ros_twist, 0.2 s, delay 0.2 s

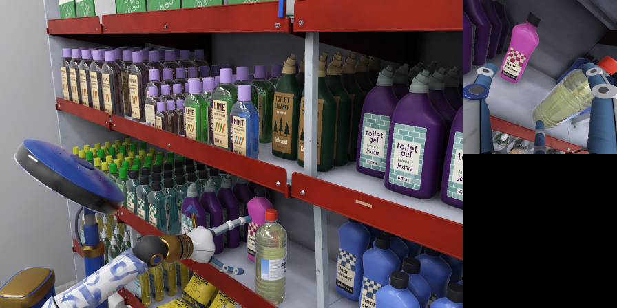R 307 206 157, 70 69 -20, 70 -71 1, 142, tips 0 -82 147, 71 41 147, -71 41 146. Camera 419 -861 696, -10 96 -27, 99 10 -1

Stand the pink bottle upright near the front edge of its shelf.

twist: {linear: {x: -0.004, y: 0.100, z: -0.002}, angular: {x: 0.02, y: 0.01, z: 0.10}}
gripper: {position: 0.142}
thumb: {thumb_x: 0.000, thumb_y: 0.000, thumb_z: 0.000}
index: {index_x: 0.000, index_y: 0.000, index_z: 0.000}
middle: {middle_x: 0.000, middle_y: 0.000, middle_z: 0.000}
